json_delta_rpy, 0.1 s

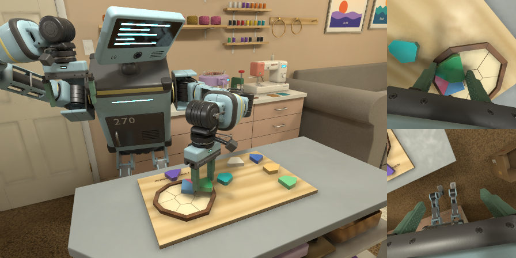R 389 -166 1142, 0 0 -100, 0 -100 0, 110. L 598 204 919, 1 0 -100, 61 -79 1, 59. Camera 1156 67 1302, -92 18 -35, 21 98 -3

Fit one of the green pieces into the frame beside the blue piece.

{"left": {"position": {"x": 0.0, "y": -0.4, "z": -0.9}, "rotation": {"roll": 0.3, "pitch": 0.3, "yaw": 0.6}, "grip": 0.45}}
